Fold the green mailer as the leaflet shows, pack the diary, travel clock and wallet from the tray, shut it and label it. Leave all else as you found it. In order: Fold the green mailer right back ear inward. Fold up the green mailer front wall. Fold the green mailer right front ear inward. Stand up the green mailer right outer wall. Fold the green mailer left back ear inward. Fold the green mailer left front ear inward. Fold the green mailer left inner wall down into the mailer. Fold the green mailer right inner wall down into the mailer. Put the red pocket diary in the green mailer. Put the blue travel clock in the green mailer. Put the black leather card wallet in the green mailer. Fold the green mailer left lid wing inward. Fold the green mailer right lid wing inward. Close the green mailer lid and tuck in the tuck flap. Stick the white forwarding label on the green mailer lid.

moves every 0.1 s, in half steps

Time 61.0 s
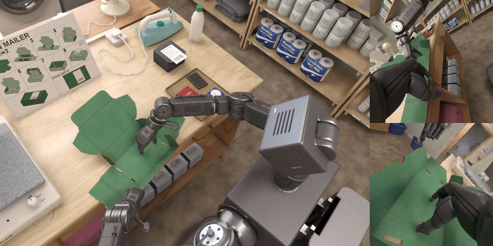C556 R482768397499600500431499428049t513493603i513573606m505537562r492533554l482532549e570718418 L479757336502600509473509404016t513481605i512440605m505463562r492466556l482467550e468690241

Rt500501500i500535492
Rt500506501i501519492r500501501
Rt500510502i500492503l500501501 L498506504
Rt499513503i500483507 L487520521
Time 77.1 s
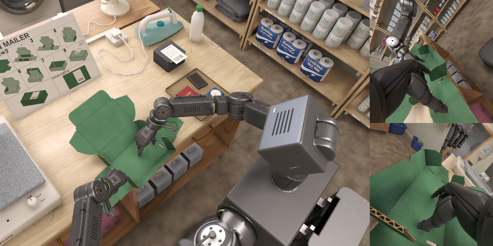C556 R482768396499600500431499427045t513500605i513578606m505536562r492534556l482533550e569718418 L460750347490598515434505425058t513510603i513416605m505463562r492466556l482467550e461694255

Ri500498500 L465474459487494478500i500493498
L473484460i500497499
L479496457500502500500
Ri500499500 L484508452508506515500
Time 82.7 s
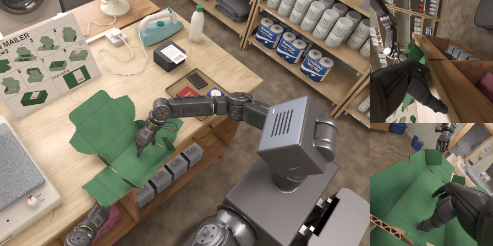C556 R481768396500600501431500428048t513498605i513581605m505536562r492534556l482533550e569718418 L442765329463579549424505435060t513510603i514411604m505463562r492466556l482467550e470692239

L515440526514494455500
Ri501492501 L516452530506494452500
L520462531498492449500i498500500
Ri501492502 L520472531495492449500
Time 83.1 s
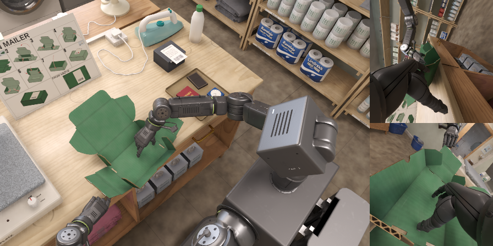C556 R481768396500600501431500428048t513498605i513581605m505536562r492534556l482533550e569718418 L445758333482584551431526432060t513510603i513412604m505463562r492466556l482467550e468692240

L522482531493490449500
L522492535491490448500
L521498537490490450500
L525504544488490452500i500498499
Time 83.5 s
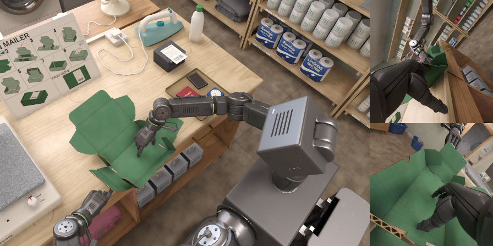C556 R481768396499600501431500428048t513499605i513581605m505536562r492534556l482533550e569718418 L449756338504589546444540427059t513510603i512413604m505463562r492466556l482467550e466694245

L529514554486488456500i500497499
L532522563483488463500
L530528566483490476500i501495498
Ri501492501 L525524558487492488500
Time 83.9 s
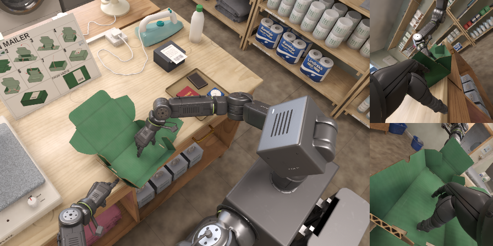C556 R481768396499600501431500428048t513498605i513581605m505536562r492534556l482533550e569718418 L454759347519590539457544421061t513510603i513409603m505463562r492466556l482467550e464699252

L517518537i501496499
Ri501491501 Li498502501
Rt503503500 Li497506502
L489504491t500490502i497509504
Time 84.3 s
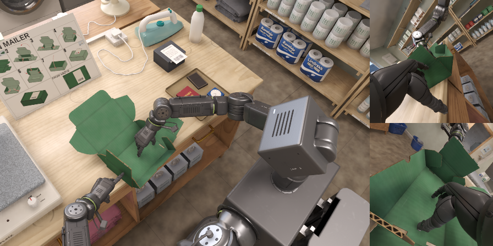C556 R481768396499600500431500428046t513499604i512579605m505536562r492534556l482533550e569718418 L456760350520590538458543420064t513510603i515402600m505463562r492466556l482467550e463701256

Ri501493501 L467494461496500503500t500484501
L446480435495500507500t500484501
Ri501494501 L436466419496502514500t500488500
L440448422495502522500t500488500
